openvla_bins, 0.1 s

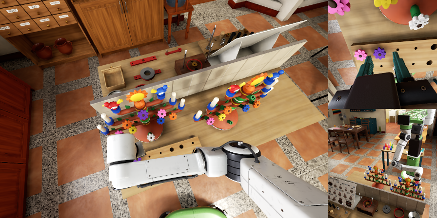R -118 199 588, 0 40 91, 92 -35 16, 46. Base. Head -6 65. Camera 717, 0 -42 -91

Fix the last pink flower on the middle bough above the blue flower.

116 134 127 127 130 132 125 128 128 128 128 128
